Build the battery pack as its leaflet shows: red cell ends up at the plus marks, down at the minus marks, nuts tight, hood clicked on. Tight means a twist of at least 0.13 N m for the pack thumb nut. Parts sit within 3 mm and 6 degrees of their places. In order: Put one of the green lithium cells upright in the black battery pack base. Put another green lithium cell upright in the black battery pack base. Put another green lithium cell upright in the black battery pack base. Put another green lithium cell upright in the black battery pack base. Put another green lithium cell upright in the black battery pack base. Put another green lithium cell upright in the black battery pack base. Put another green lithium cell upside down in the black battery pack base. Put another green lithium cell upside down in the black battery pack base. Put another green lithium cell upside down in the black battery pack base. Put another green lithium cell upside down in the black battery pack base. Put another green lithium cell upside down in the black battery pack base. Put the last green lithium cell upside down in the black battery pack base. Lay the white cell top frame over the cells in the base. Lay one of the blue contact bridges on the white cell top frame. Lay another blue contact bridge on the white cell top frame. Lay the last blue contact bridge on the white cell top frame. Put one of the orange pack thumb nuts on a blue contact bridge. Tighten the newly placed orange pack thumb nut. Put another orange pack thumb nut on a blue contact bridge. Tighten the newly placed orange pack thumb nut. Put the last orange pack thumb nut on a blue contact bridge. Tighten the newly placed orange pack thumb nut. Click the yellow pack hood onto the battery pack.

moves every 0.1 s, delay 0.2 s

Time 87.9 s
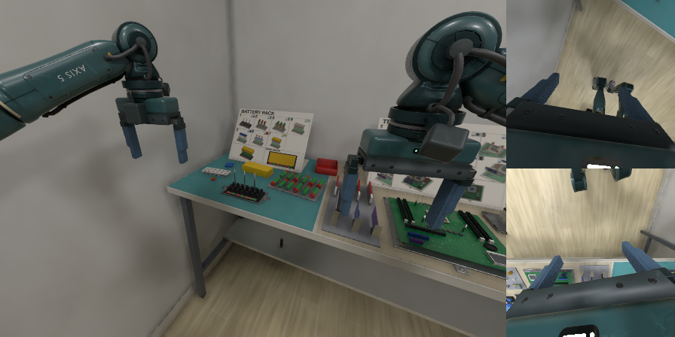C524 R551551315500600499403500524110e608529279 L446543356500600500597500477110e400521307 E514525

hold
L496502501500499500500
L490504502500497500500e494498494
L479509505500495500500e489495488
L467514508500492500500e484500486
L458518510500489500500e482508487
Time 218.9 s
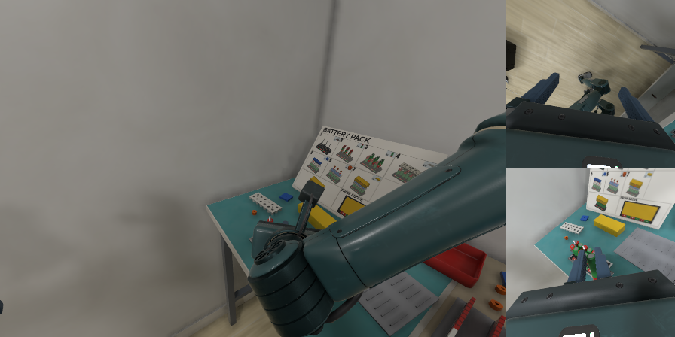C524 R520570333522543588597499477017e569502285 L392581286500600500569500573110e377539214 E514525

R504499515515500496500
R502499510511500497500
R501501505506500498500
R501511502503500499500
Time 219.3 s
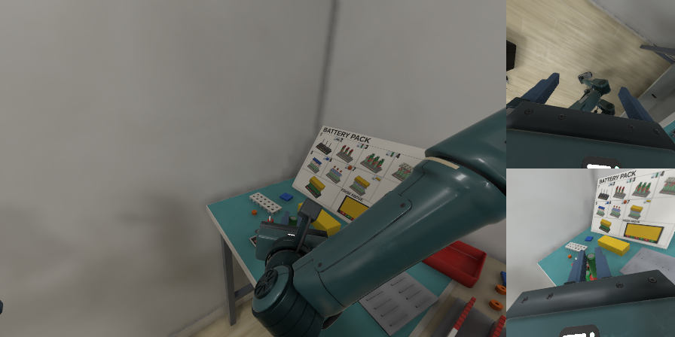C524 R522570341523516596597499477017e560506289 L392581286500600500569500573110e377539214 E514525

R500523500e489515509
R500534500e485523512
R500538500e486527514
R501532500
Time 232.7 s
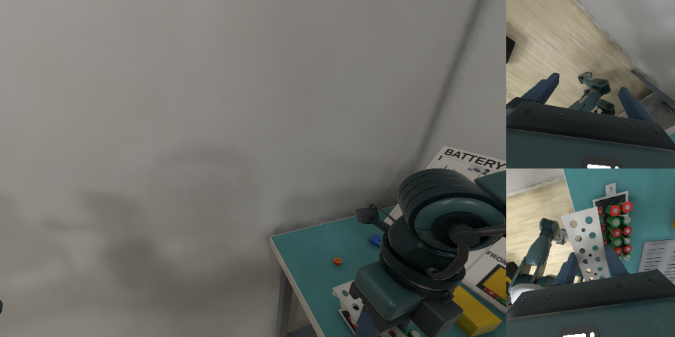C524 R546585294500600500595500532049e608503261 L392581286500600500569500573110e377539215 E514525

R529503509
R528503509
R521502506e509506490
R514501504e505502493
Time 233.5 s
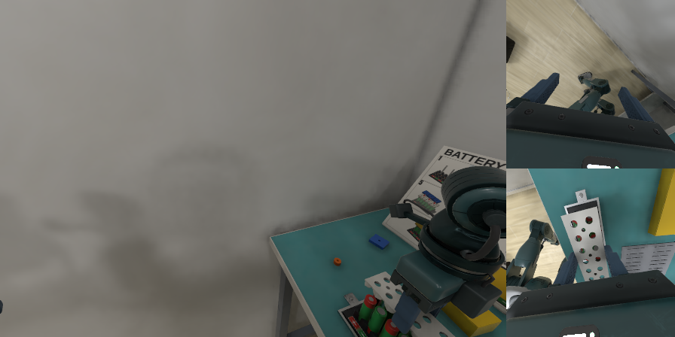C524 R562586299500600499595501532049e618510253 L392581286500600500569500573110e377539215 E514525

hold
R499501500
R499503500
R500505500
R500505500
R500505500
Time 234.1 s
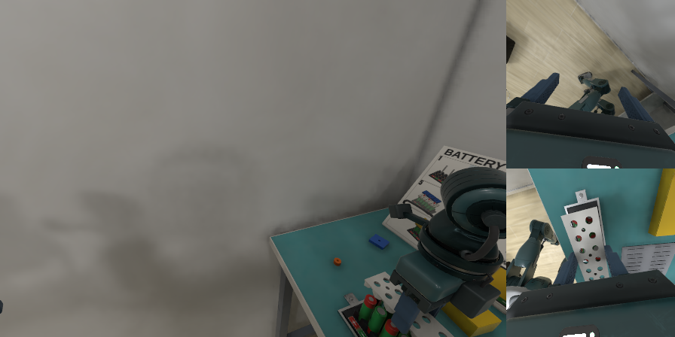C524 R562587299500600499595500532049e618511254 L392581286500600500569500573110e377539215 E514525

R500506500
R500506500
R500506500
R500505500
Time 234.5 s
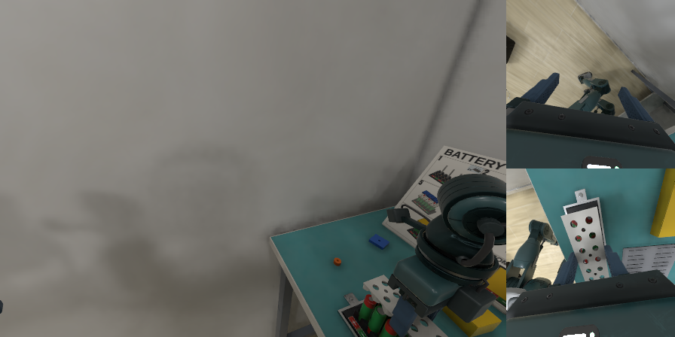C524 R562590299500600499595501532049e618511255 L392581286500600500569500573110e377539215 E514525

R500505500e502507503
R500506500e503508503
R500506500e502507503
R500505500e502505502
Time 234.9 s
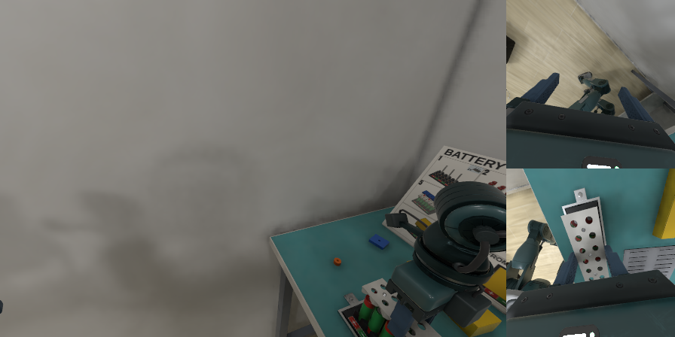C524 R562592299500600499595500532049e618513256 L392581286500600500569500573110e377539215 E514525

R500505500e501505502
R500506500
R500506500
R500506500
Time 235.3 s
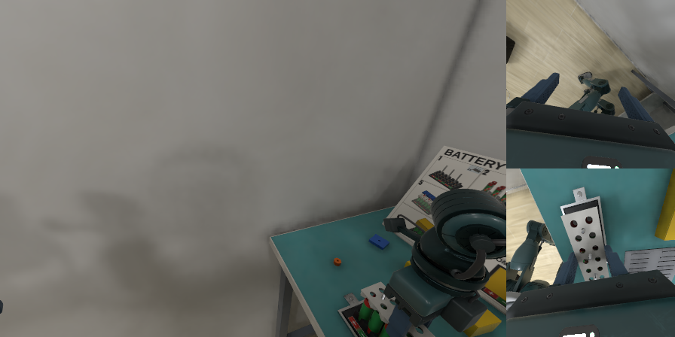C524 R562594299500600499595500532049e619516257 L392581286500600500569500573110e377539215 E514525

R500505500
R500504500
hold
hold
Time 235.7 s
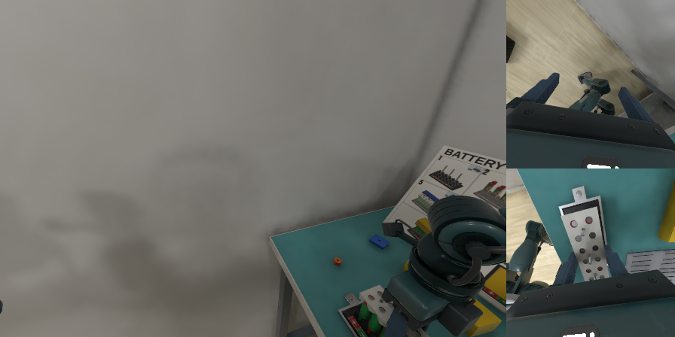C524 R562597299500600499595500532049e619516257 L392581286500600500569500573110e377539215 E514525

R500500500500500500500
hold
hold
hold
R500500500500500500515
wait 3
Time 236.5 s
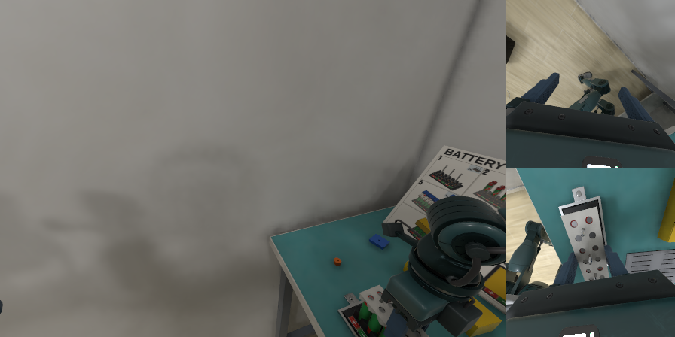C524 R562597299500600499595500532052e619516258 L392581286500600500569500573110e377539215 E514525

R500499500500500500491
R500492500
R501483500
R503475505500499500500
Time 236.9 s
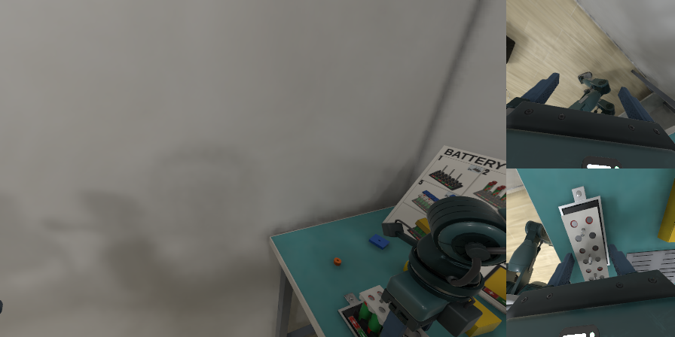C524 R562596299500600499595500532056e619516257 L392581286500600500569500573110e377539215 E514525

R507472513501497500500
R515478531504493499500
R524485548506489498500e496500507
R528490555504488498500e493501514
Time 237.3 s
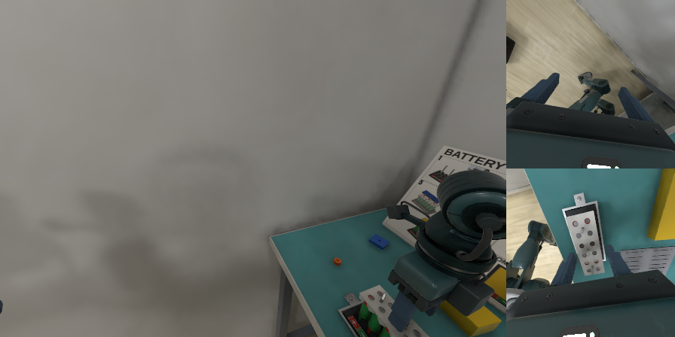C524 R564586303500600501594499535055e619514255 L392581287500600500569500573110e377539215 E514525

R527490553501489499500e491503519
R525492549498491500500e489505524
R524495546496493501500e486507527
R521503540497496501500
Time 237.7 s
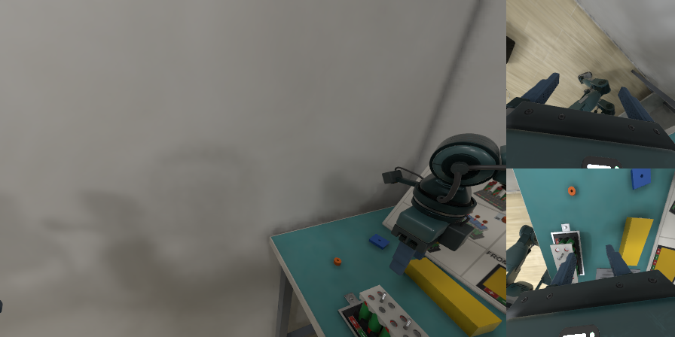C524 R576581325501600505587497550055e616515263 L392581286500600500569500573110e377539215 E514525

R518512536498498500500
R519522537
R520530539
R521533540
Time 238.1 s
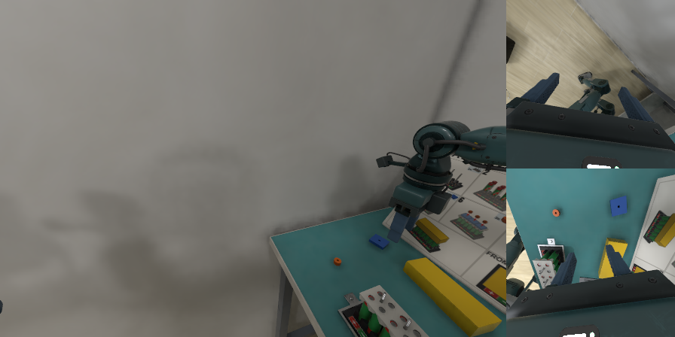C524 R584583342500600500584501555055e609521274 L392581286500600500569500573110e377539215 E514525

R519532539
R514524529
R508515518
R504507509
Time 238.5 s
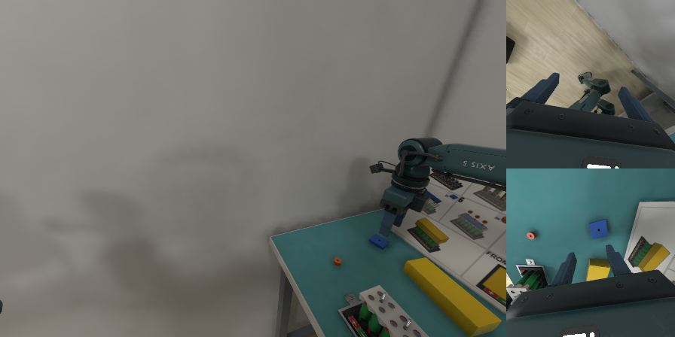C524 R592595357500600499584501555055e603530284 L392581286500600500569500573110e377539214 E514525

hold
hold
R500500500500500500500
hold
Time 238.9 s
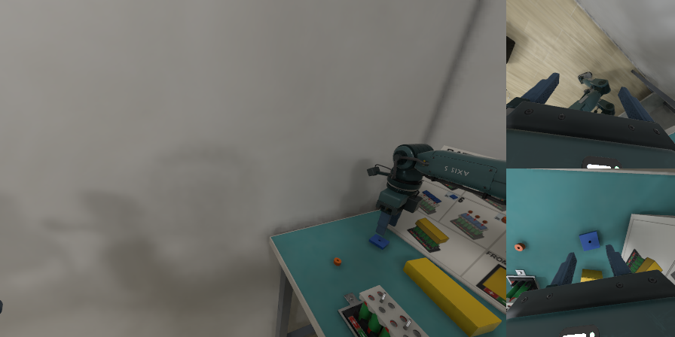C524 R594599362500600500584500555055e599534287 L392581286500600500569500573110e377539214 E514525

hold
R500510500
R500519501
R499526501499499500500
R499527501
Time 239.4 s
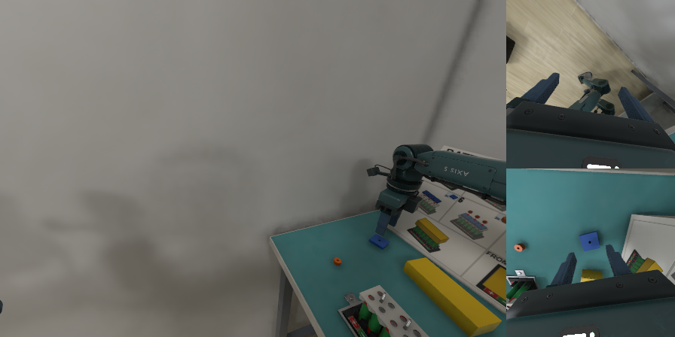C524 R594600362500600500584500555055e599535288 L392581287500600500569500573110e377539215 E514525

R499522500
R500514500
R500507500
hold
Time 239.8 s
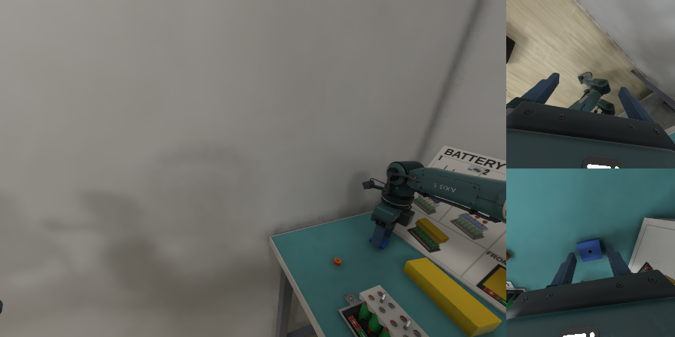C524 R594611362500600499583501556055e598541289 L392581286500600500569500573110e377539215 E514525

R500500500
R500499500500500500475
hold
hold
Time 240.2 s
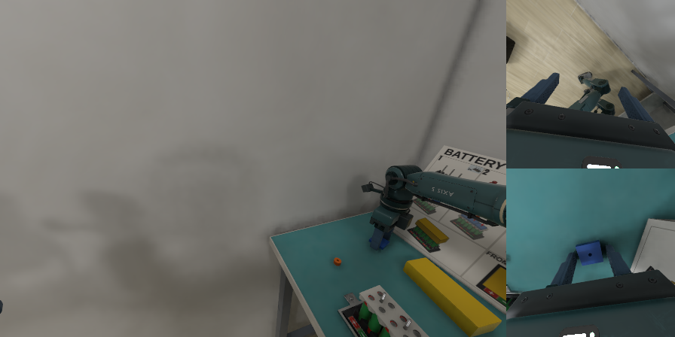C524 R594613362500600499583500556055e598541289 L392581286500600500569500573110e377539215 E514525

hold
hold
hold
hold
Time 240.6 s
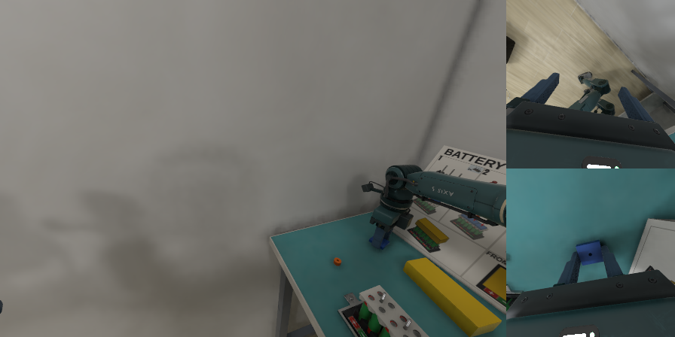C524 R594613362500600499583501556039e598541289 L392581286500600500569500573110e377539215 E514525

hold
R500489500
R500477500
R498465496e503477494
R494461491501500500500
R488464480501502500500
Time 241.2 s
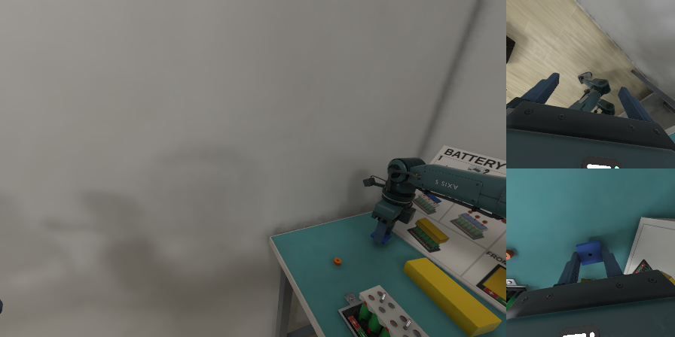C524 R593604361500600499583500556039e599536288 L392581286500600500569500573110e377539214 E514525

R482469468500505500500
R477469459499506500500
R473468453499507501500
R471471450499507501500
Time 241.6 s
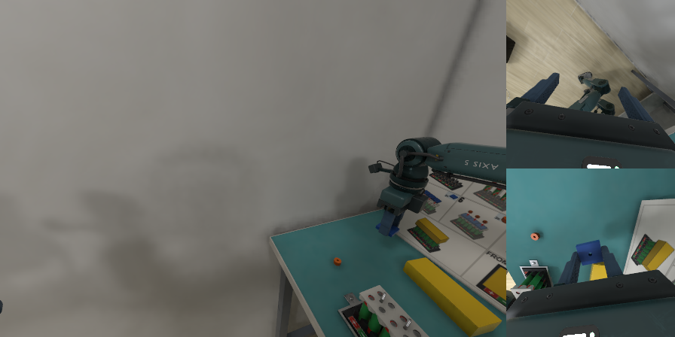C524 R588591352501600501586499552039e605526281 L392581286500600500569500573110e377539215 E514525

R471478449499507500500e513478470
R469490447499507500500e511482473
R468501445499507501500e510488476
R469508446499507501500
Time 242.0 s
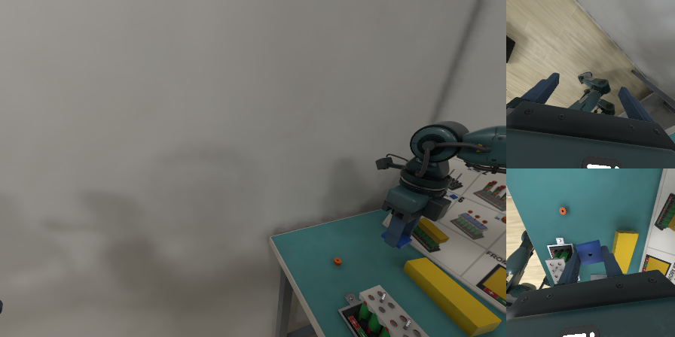C524 R574580327501600501591499542039e614514264 L392581287500600500569500573110e377539215 E514525

R471510450499507500500
R478508463499505500500
R486505477499503501500
R493503489
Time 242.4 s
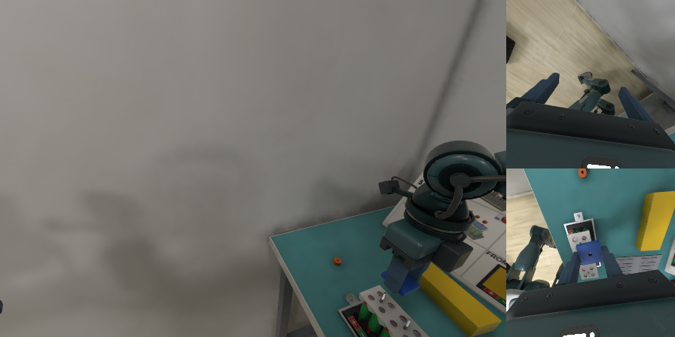C524 R562583307501600500594499534039e616511258 L392581287500600500569500573110e377539215 E514525

hold
hold
hold
hold
R500500501
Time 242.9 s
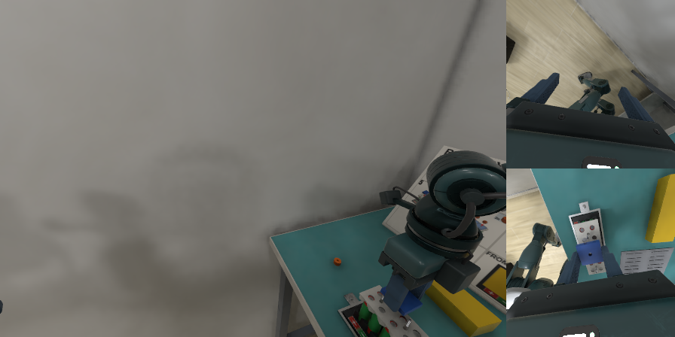C524 R560584304500600500595500532039e616511257 L392581286500600500569500573110e377539215 E514525

R499501503
R499502504
R499502504
R498503504500501500500
R498503505
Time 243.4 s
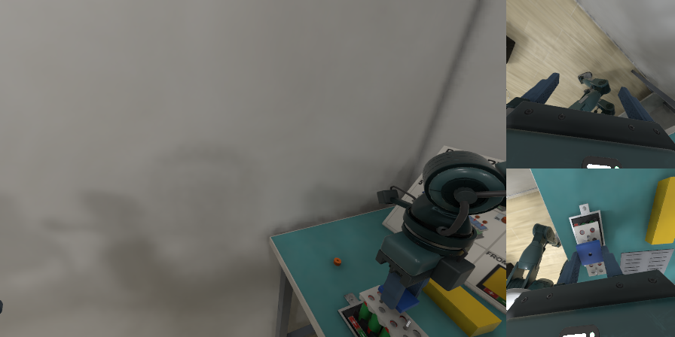C524 R560584305500600500595500532039e616512259 L392581286500600500569500573110e377539214 E514525

R498503505
R498502505
R498502505
R499502505
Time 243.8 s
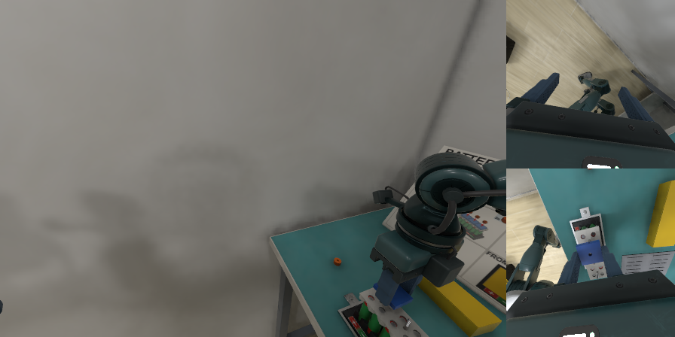C524 R559585307500600499595500532039e615512260 L392581286500600500569500573110e377539215 E514525

R499502503
R499502502
R500503501
R500505500
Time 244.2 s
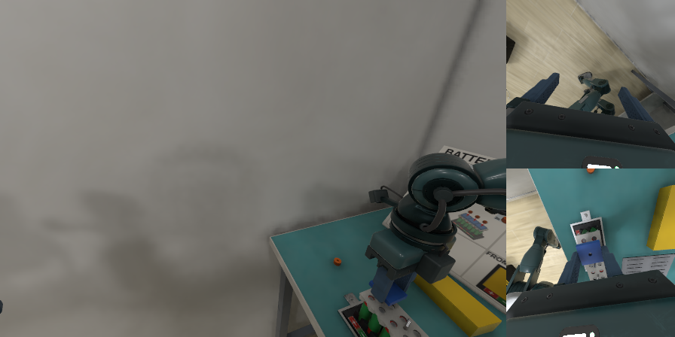C524 R558586309500600500595500532039e614512262 L392581286500600500569500573110e377539215 E514525

R500506499
R500506500
R500505500
R500506500
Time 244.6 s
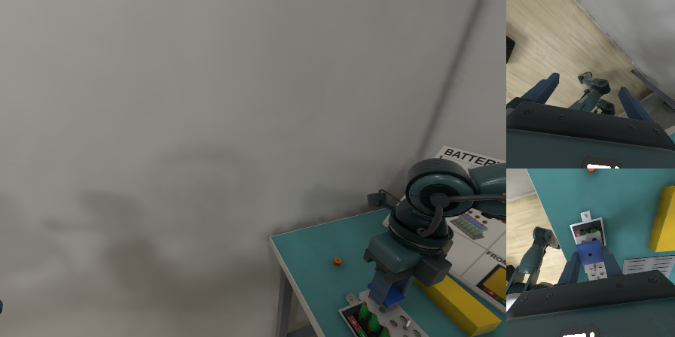C524 R558589309500600500595500532039e614513263 L392581286500600500569500573110e377539215 E514525

R500506500
R500506500e499499501
R500505500
R500505500
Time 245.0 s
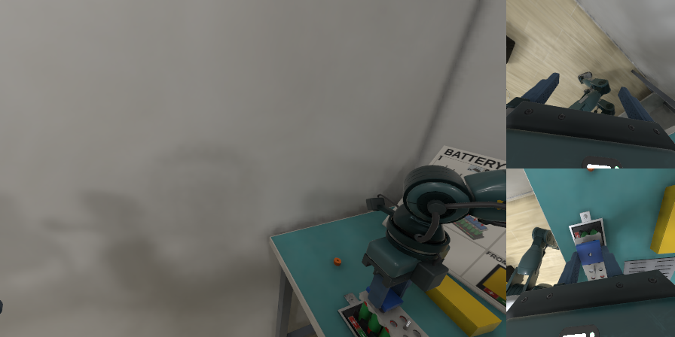C524 R559591309500600499595500532039e614514264 L392581286500600500569500573110e377539215 E514525

R500506500
R500506500
R500505500
R500503500
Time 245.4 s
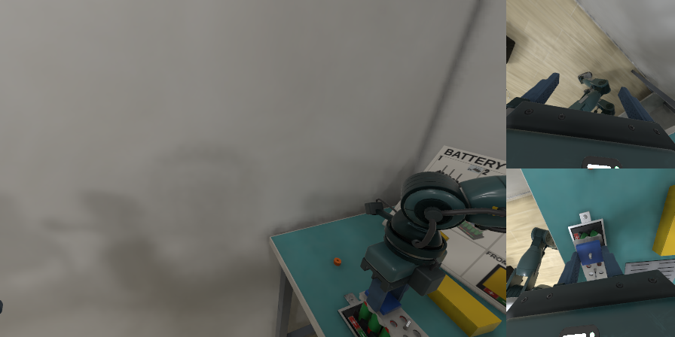C524 R559593309500600500595500532039e614514264 L392581286500600500569500573110e377539215 E514525

hold
hold
R500500500
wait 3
R500500500500500500515
hold
hold
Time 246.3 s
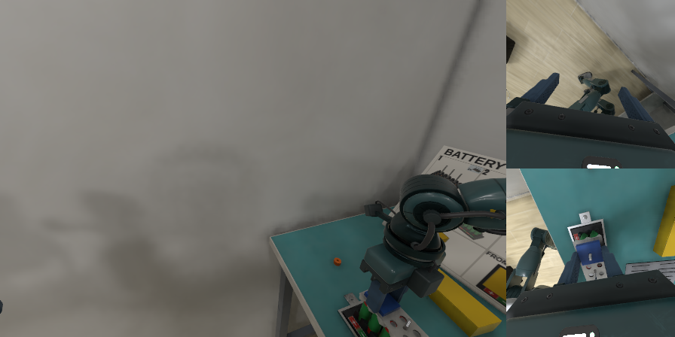C524 R559594309500600500595500532039e614514265 L392581286500600500569500573110e377539215 E514525

hold
R500497500
R500487500
R502479499500499501500
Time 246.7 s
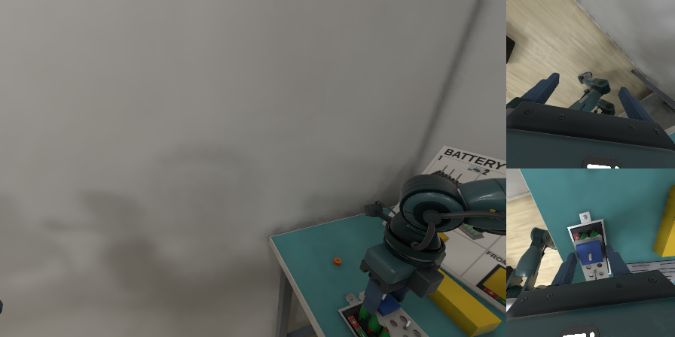C524 R558594309500600499595500532054e614514264 L392581286500600500569500573110e377539214 E514525

R507479496501497503500
R515484492502494506505
R527489486503488510500
R537493480505483514500
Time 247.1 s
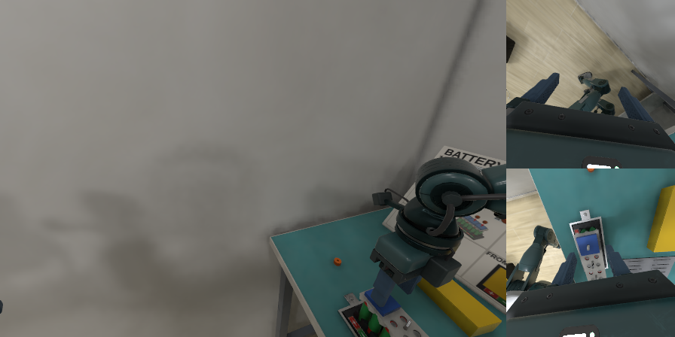C524 R561586308497600501594503535054e616513260 L392581286500600500569500573110e377539214 E514525

R543494477506483516497
R547493475507485515500
R551492474508489514500
R554492473508494512500
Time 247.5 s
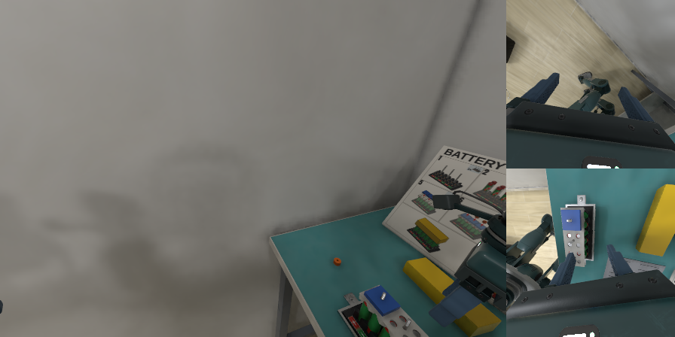C524 R579582298472596506579519558056e633532230 L392581286500600500569500573110e377539214 E514525

R555492473508498508500
R555493473506501505500
R556495473504503501500e491531468
R557499474502505498500e491528476
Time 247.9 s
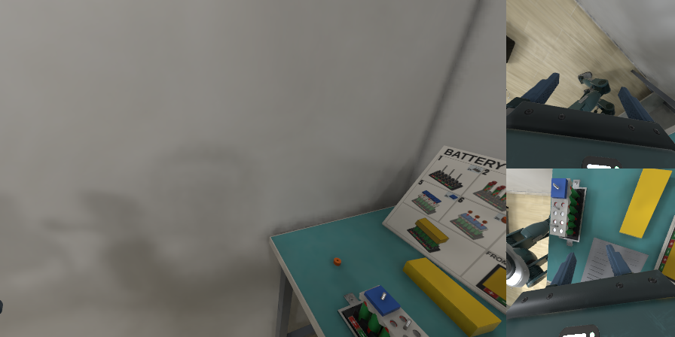C524 R603579286459590516573523564056e632550206 L392581287500600500569500573110e377539215 E514525

R557505474500506494500
R558510473498506490500
R559515471495505488500
R561518470493504486500
